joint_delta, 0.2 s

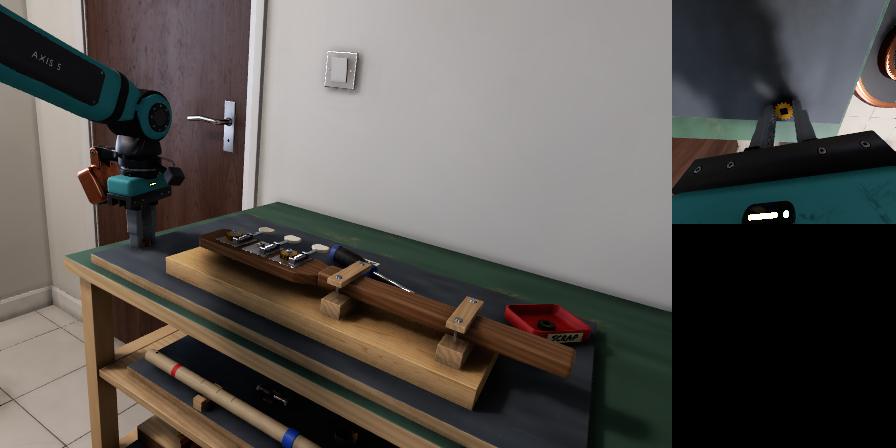R joints -7 -5 116 0 68 -96, 584 64 31, 0 0 -100, -98 -22 0, 24. Camera 66 -582 335, 86 42 -30, 47 -88 11

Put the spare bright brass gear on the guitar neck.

R501494481500525499476
